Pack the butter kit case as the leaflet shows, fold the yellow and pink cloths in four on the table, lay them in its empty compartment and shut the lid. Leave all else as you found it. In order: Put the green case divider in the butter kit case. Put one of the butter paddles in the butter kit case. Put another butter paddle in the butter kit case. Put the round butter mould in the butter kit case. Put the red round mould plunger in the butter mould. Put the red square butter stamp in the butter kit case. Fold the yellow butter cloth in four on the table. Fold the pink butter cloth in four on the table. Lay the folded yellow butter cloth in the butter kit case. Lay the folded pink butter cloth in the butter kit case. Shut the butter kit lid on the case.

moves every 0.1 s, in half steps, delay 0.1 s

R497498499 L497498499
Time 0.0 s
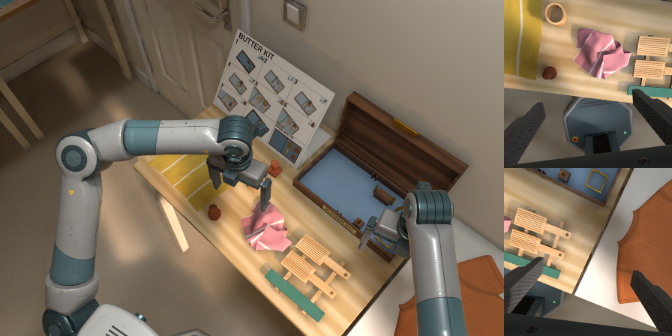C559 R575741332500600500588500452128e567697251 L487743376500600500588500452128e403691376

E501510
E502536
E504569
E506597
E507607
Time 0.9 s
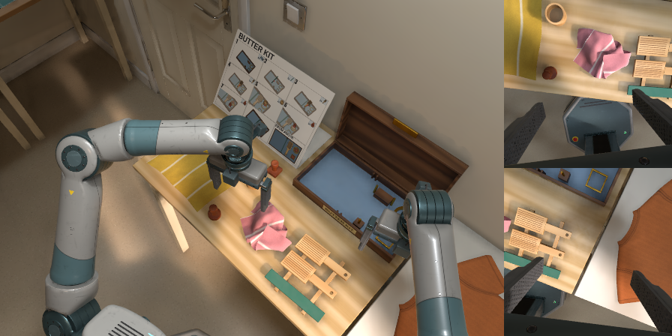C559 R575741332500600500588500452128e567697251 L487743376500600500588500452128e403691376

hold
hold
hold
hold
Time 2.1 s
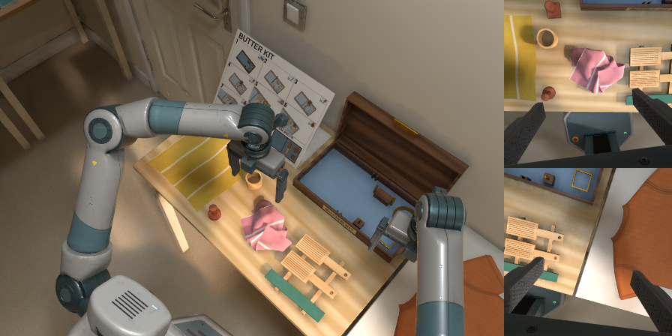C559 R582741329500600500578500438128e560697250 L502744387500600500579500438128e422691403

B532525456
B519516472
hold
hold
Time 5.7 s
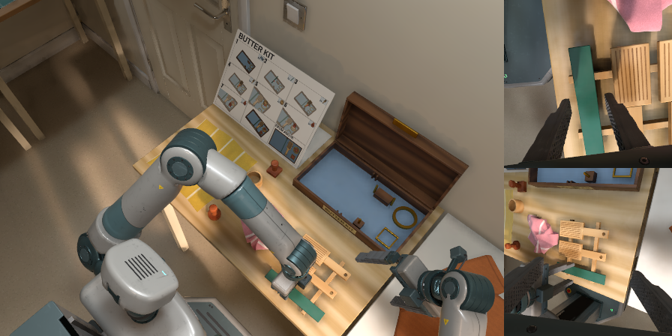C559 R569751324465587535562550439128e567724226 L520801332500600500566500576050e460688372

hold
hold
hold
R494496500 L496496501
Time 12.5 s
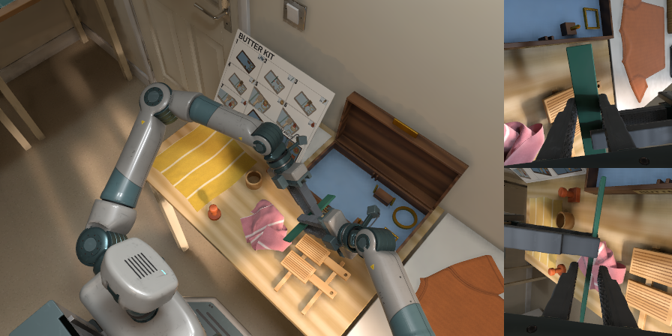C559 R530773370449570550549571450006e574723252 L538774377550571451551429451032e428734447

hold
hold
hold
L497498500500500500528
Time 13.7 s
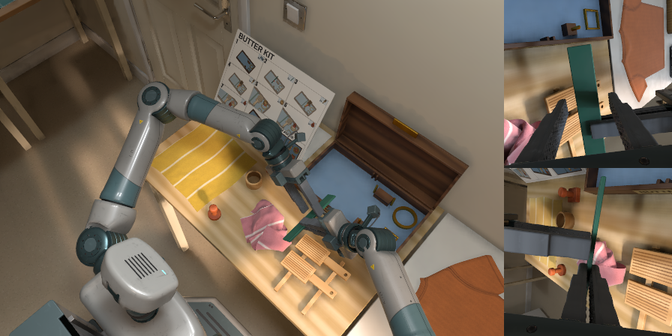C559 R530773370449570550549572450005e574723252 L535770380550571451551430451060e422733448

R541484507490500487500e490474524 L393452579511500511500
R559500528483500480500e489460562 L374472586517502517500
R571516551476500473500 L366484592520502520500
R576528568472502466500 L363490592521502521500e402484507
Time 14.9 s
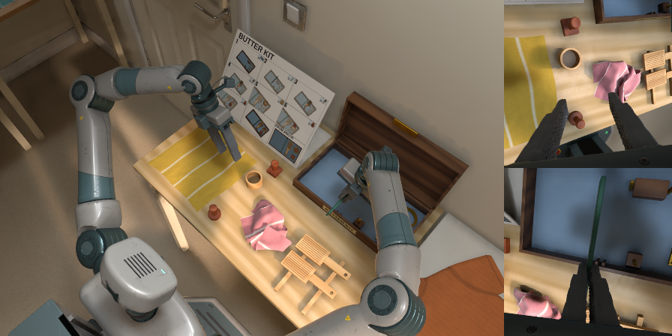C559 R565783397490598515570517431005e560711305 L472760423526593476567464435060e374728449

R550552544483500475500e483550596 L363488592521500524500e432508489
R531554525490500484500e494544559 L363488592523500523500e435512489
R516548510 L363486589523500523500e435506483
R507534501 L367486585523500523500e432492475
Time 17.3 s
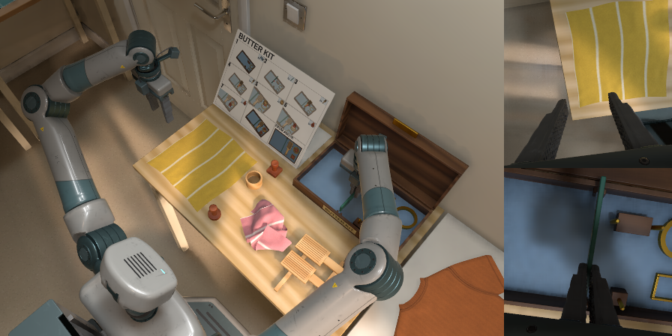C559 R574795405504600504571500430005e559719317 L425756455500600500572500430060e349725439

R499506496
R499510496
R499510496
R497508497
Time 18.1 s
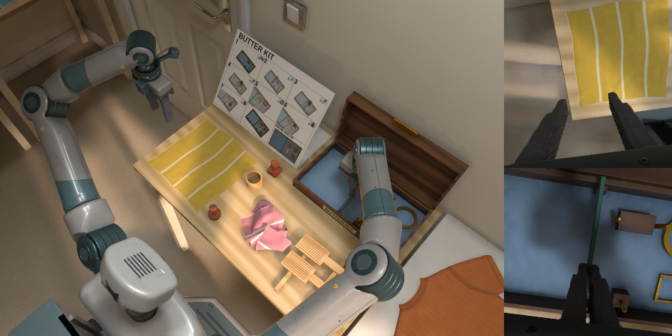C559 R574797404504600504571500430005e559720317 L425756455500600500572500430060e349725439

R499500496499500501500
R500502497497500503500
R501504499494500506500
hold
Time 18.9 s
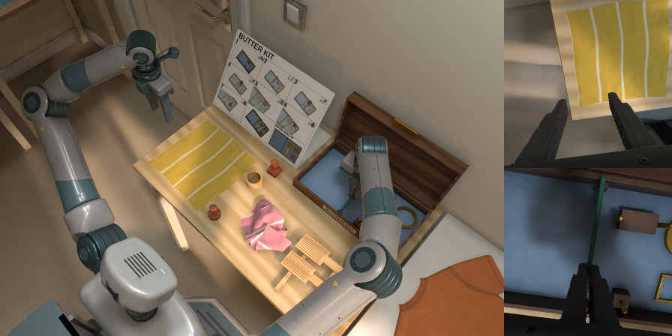C559 R573799404501600501571500430005e559722320 L425756455500600500572500430060e349725439

R501512499
R500512497
R500512497
R500514497
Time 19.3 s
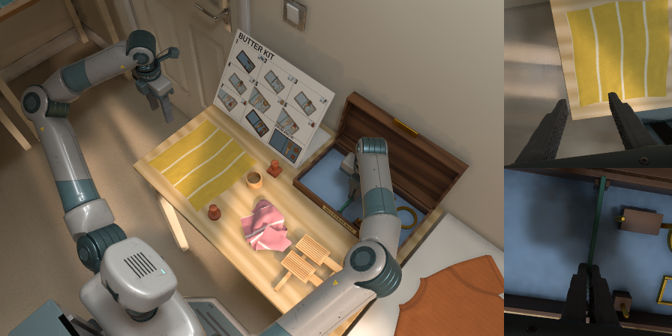C559 R574801404500600500571500430005e560724320 L425756455500600500572500430060e349725439

R500514497
R500514497
R500512497
R500512497
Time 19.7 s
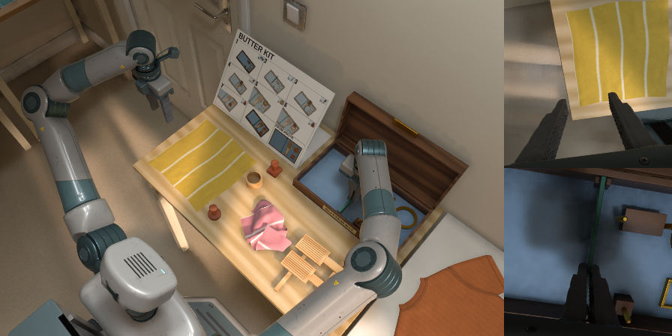C559 R574804404500600500571500430005e560725320 L425756455500600500572500430060e349725439

hold
hold
R500498497
hold
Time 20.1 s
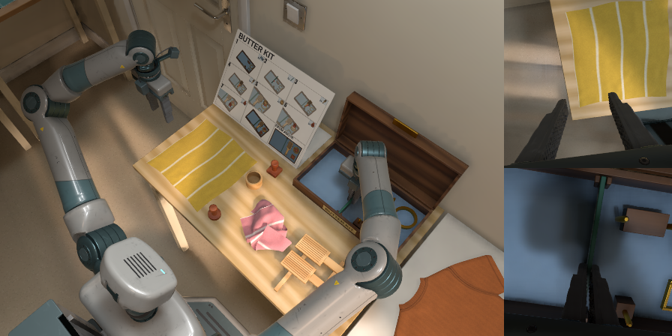C559 R574805404500600500571500430005e560725320 L424756455500600500572500430060e349725439

hold
hold
hold
hold
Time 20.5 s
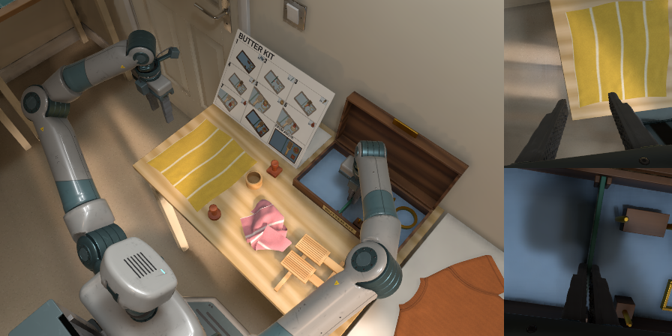C559 R574805404500600500571500430005e560725320 L425756455500600500572500430060e349725439

R499498499500500500536
hold
hold
hold
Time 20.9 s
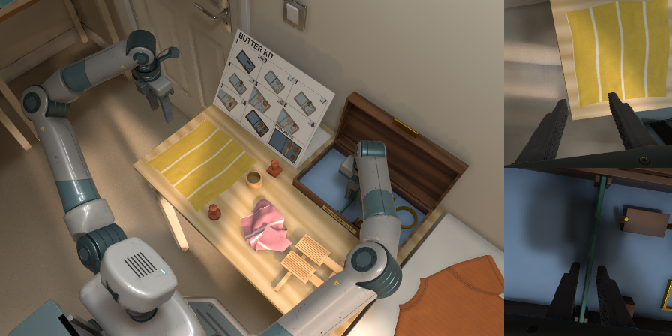C559 R574805404500600500571500430041e560725321 L425756455500600500572500430060e349725439

R500488497
R500470497
R497442492500506500500
R490418476500518500500
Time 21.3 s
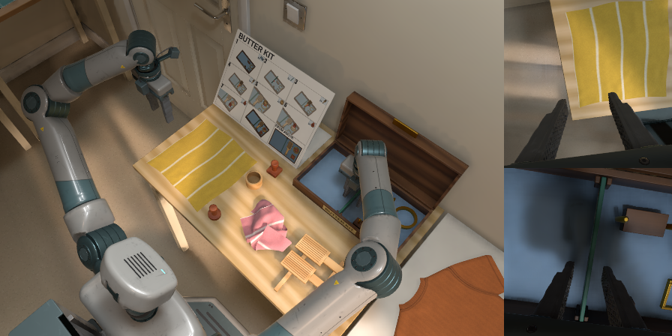C559 R574802404500600500571500430041e560724320 L425756455500600500572500430060e349725439

R480414455500536500500
R470436431500556500500e496434434
R462468411500570500500e507444419
R457490401500580500500e517458409
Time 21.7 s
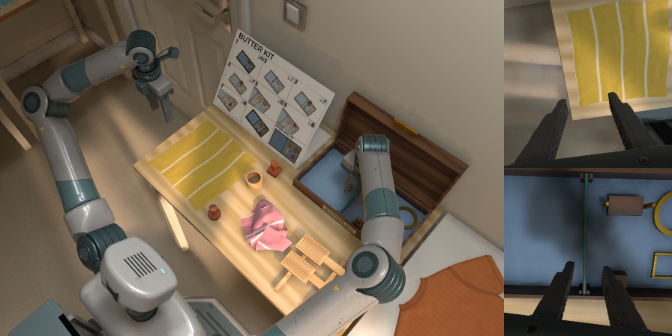C559 R570790397500600500554500416041e559713310 L425756455500600500572500430060e349725439

R455498398500582500500e518468408
R455500398501584501500e521480408
R453500397500584503500e515480411
R452500398500584503500e515486411
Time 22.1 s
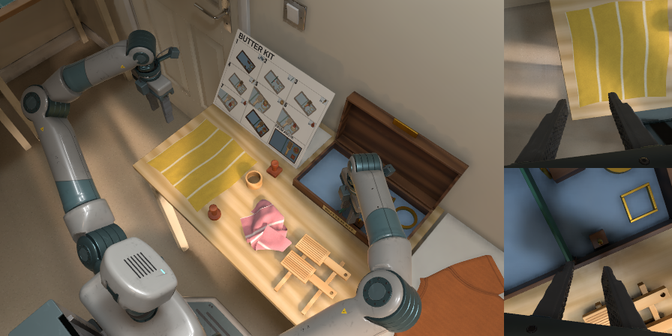C559 R563790380501600501510500400041e562708294 L425756455500600500572499430060e349725439

R455502398499584501500e514490415
R455502398499584501500e508490415
R456512402500580503500e513502419
R459528411500574503500e517514429
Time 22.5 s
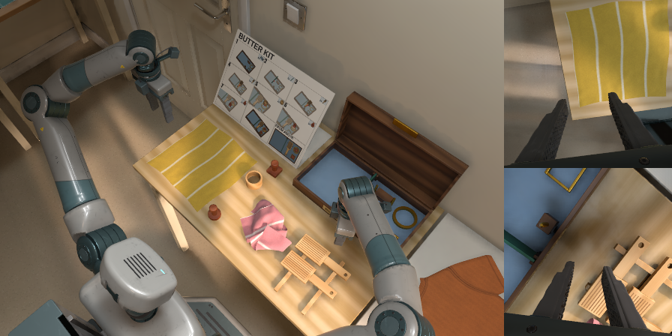C559 R556790364501600500462501407041e564706279 L425756455500600500572500430060e349725440

R469544429499558501500e528534449
R480550455499536501500e530542476
R490544479499518501500
R496528493
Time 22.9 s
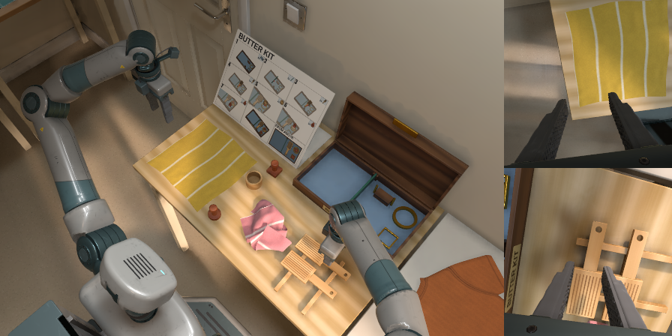C559 R551797353500600500435500424041e568711272 L425756455500600500572500430060e350725440

hold
R499502496
hold
hold
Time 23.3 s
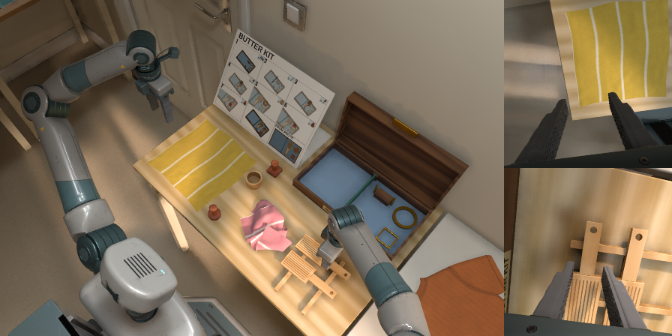C559 R550800353500600500434500425041e569712272 L425756455500600500572500430060e349725440

R501514499
R501530499501500499500
R500542497
R500540497
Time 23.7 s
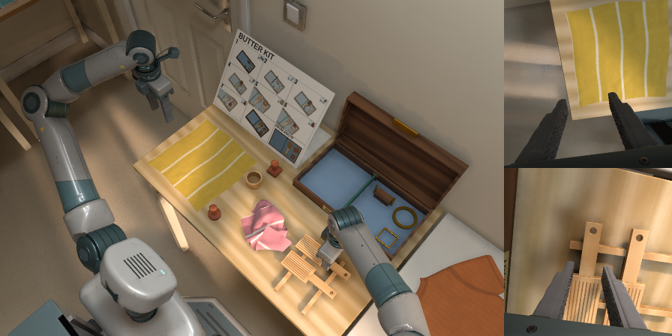C559 R551803353500600500434500425041e570714273 L425756455500600500572500430060e349725440

R500526497
hold
hold
hold
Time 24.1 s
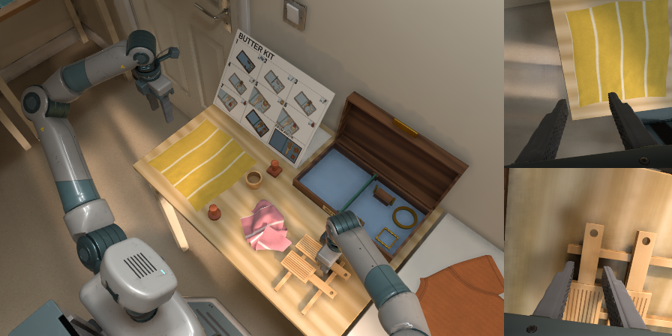C559 R551807352500600500434500425041e571715273 L425756455500600500572500430060e349725440

R499498499500500500460
hold
hold
hold
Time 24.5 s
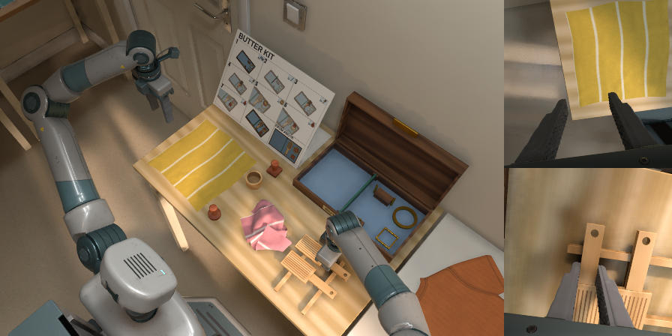C559 R551807352500600500434500425023e571715273 L425756455500600500572500430060e349725440

hold
hold
R500496497
R500478497
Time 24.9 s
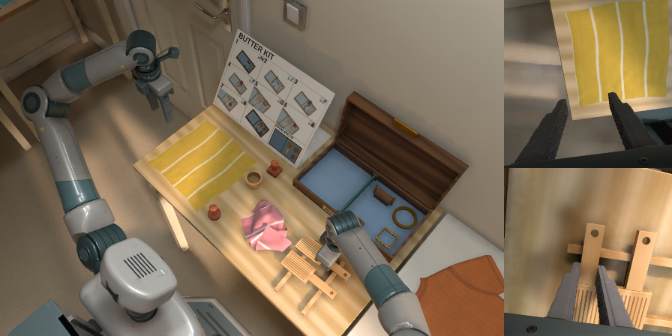C559 R551807352500600500434500425023e571715273 L425756455500600500572500430060e349725440

R501452499500502500500
R508418508500510500500e480466494
R518398518500524500500e473456501
R535410541500548500500e472458525
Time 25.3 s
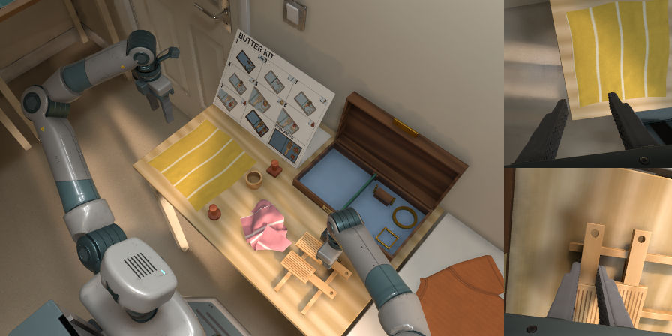C559 R551799353500600500432500427023e568711272 L425756455500600500572500430060e349725440

R550440558500568500500e476470547
R561472569500580500500e483486565
R568490573501586499500e497510571
R568496573501586499500e501518572
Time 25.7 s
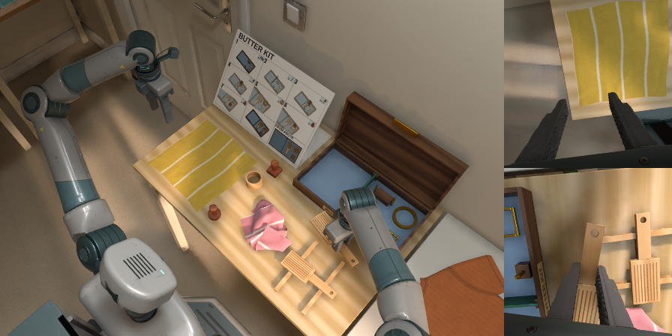C559 R560789363500600499410499457023e565707281 L425756455500600500572500430060e350725440

R567498575501588499500e499520575
R565498573501586499500e500528579
R565500573500588497500e496528581
R567500575501586496500
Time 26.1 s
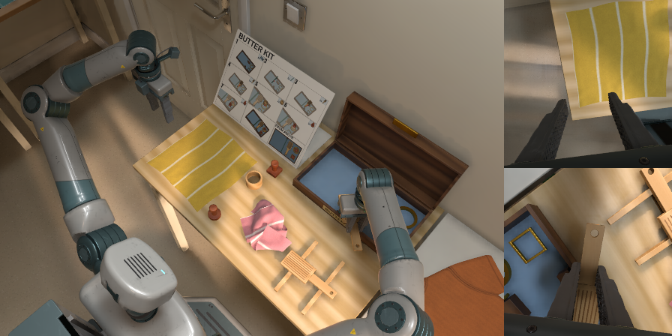C559 R571789376499600499400499507023e565712293 L425756455500600500572500430060e349725439

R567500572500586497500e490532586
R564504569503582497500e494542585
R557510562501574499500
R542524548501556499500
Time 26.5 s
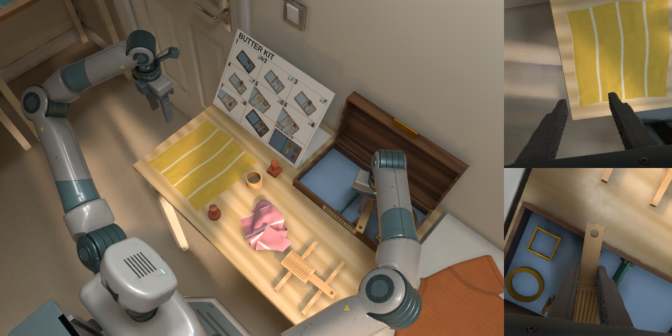C559 R581789388500600499415500553023e563717307 L425756455500600500572500430060e349725439

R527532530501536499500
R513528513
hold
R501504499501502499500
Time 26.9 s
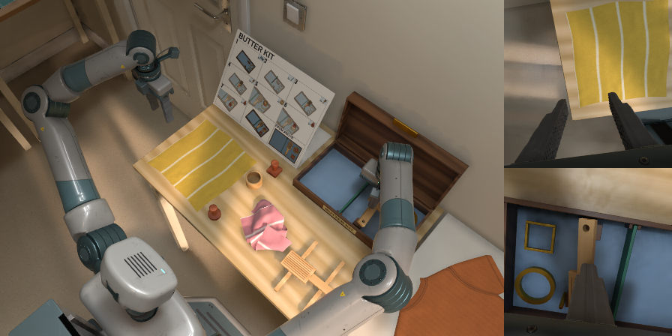C559 R586794394500600499428500570000e563721312 L425756455500600500572500430060e349725439

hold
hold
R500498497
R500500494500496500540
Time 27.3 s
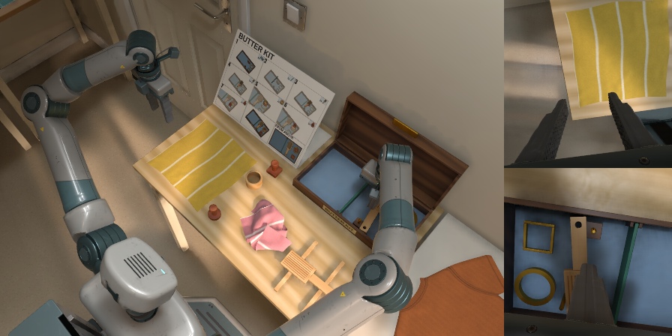C559 R586794394500600500429500570000e563721312 L425756455500600500572500430060e349725439

R503504489500488500540
R506508483500478500538
R507510479501474501500
R507508479501476501500
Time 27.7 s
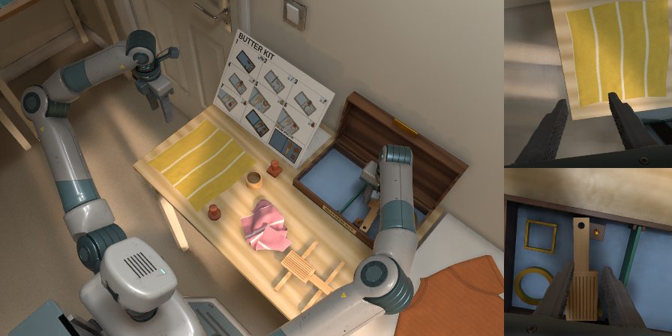C559 R586795392500600499424501565041e564721310 L425756455500600500572500430060e349725439

R504504484501484501500
hold
hold
hold
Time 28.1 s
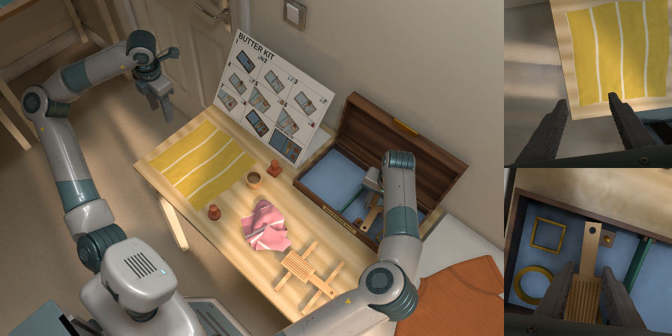C559 R587796390500600500418500557041e566722308 L425756455500600500572500430060e349725439

hold
R501514496
R501528496
R501540496
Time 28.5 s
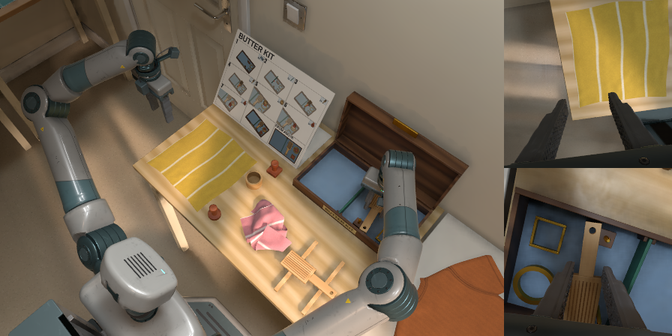C559 R587797390500600500418500557041e566723308 L425756455500600500572500430060e349725439

R500540497
R500528497501498499500
hold
hold
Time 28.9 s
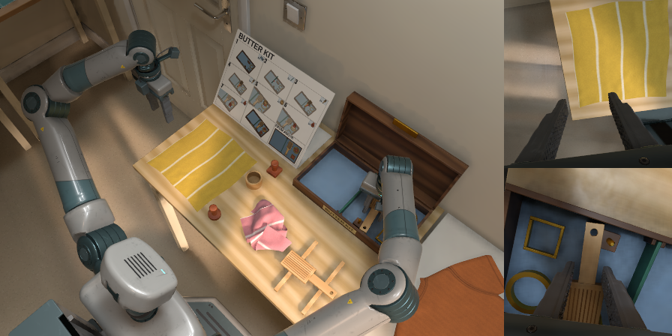C559 R587804390500600500418500557041e567725308 L425756455500600500572500430060e349725439

R500498497500500500500
hold
hold
R500498497500500500460
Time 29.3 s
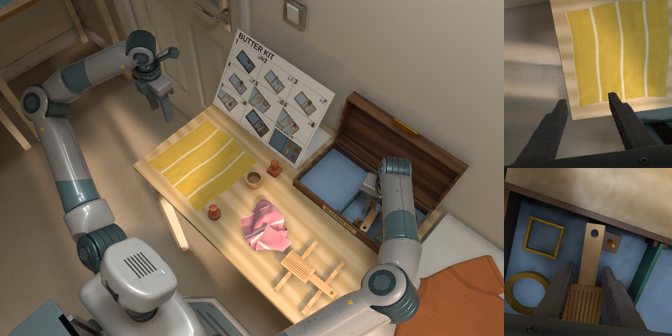C559 R587804390500600500418500557041e567725308 L425756455500600500572500430060e349725439

hold
hold
hold
R499498499
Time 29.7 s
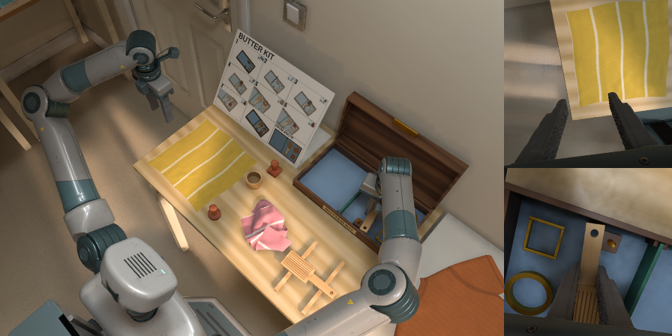C559 R587804390500600500418500557023e567725308 L425756455500600500572500430060e349725439

hold
R499488499
R500468497
R499452501500506500500
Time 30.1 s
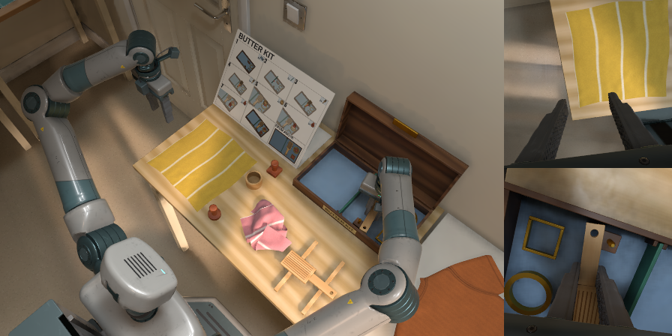C559 R587803390500600500418500557023e567725308 L425756455500600500572500430060e349725439

R496446507500514500500
R493458513500522500500
R493476518501528499500
R493492516501524499500
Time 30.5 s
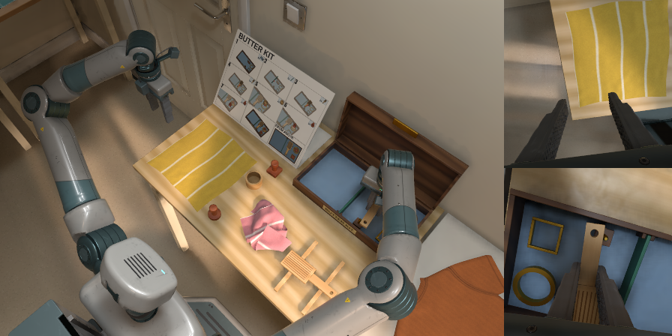C559 R587795392500600500423500563023e564722310 L424756455500600500572500430060e349725439

hold
R499498501
hold
hold
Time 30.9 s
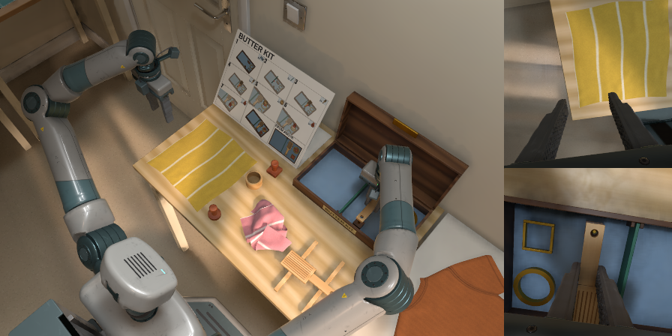C559 R586795394500600500428500570023e564722311 L425756455500600500572500430060e349725439

R500500497
R500502497
R500506497
R500510497
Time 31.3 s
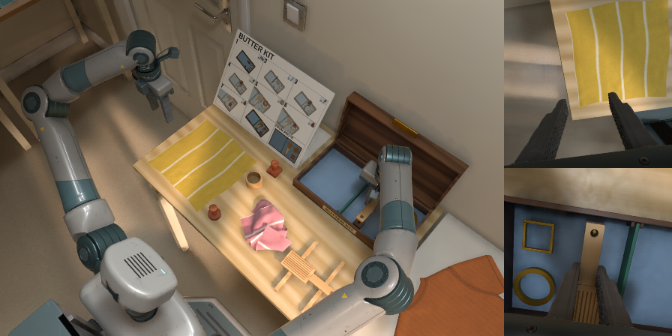C559 R586795394500600500428500570023e564722311 L425756455500600500572500430060e349725439

R500512497
R500514497
R500514497
R500514497
